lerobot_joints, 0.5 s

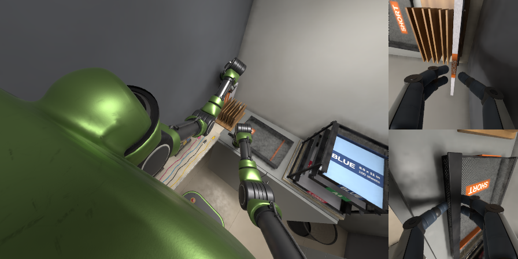R joints -37 35 51 -3 -92 38, 625 105 33, 59 -10 -80, 81 5 59, 20, tips 0 -18 145, 12 19 146, -12 19 146. L joints 11 44 71 -31 -89 -97, 769 387 256, 37 -8 -93, -3 99 -10, 17, tips 0 18 145, 12 -17 146, -12 -17 146. Torso joints 664. Base. Camera 86 51 857, 39 38 -84, 70 -72 0
{"right_j1.pos": -36.8, "right_j2.pos": 34.9, "right_j3.pos": 50.6, "right_j4.pos": -2.7, "right_j5.pos": -92.2, "right_j6.pos": 37.9, "right_grip.pos": 16, "right_thumb_x.pos": 0.0, "right_thumb_y.pos": -18.1, "right_thumb_z.pos": 145.4, "right_index_x.pos": 11.5, "right_index_y.pos": 18.7, "right_index_z.pos": 146.2, "right_middle_x.pos": -11.5, "right_middle_y.pos": 18.7, "right_middle_z.pos": 146.3, "left_j1.pos": 10.5, "left_j2.pos": 44.1, "left_j3.pos": 70.7, "left_j4.pos": -31.3, "left_j5.pos": -89.3, "left_j6.pos": -97.0, "left_grip.pos": 14, "left_thumb_x.pos": 0.0, "left_thumb_y.pos": 17.8, "left_thumb_z.pos": 145.3, "left_index_x.pos": 11.5, "left_index_y.pos": -16.7, "left_index_z.pos": 146.1, "left_middle_x.pos": -11.5, "left_middle_y.pos": -16.8, "left_middle_z.pos": 146.3, "t1.pos": 664.3, "forward.pos": 0.0, "left.pos": 0.0, "turn_left.pos": 0.0}

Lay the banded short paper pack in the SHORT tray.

{"right_j1.pos": -36.6, "right_j2.pos": 35.9, "right_j3.pos": 47.3, "right_j4.pos": -2.7, "right_j5.pos": -89.8, "right_j6.pos": 37.7, "right_grip.pos": 8, "right_thumb_x.pos": 0.0, "right_thumb_y.pos": -11.9, "right_thumb_z.pos": 145.4, "right_index_x.pos": 11.5, "right_index_y.pos": 21.2, "right_index_z.pos": 146.2, "right_middle_x.pos": -11.5, "right_middle_y.pos": 11.4, "right_middle_z.pos": 146.3, "left_j1.pos": 10.5, "left_j2.pos": 44.1, "left_j3.pos": 70.6, "left_j4.pos": -31.3, "left_j5.pos": -89.3, "left_j6.pos": -97.0, "left_grip.pos": 14, "left_thumb_x.pos": 0.0, "left_thumb_y.pos": 17.9, "left_thumb_z.pos": 145.3, "left_index_x.pos": 11.5, "left_index_y.pos": -16.8, "left_index_z.pos": 146.1, "left_middle_x.pos": -11.5, "left_middle_y.pos": -16.9, "left_middle_z.pos": 146.2, "t1.pos": 664.3, "forward.pos": 0.0, "left.pos": 0.0, "turn_left.pos": 0.0}
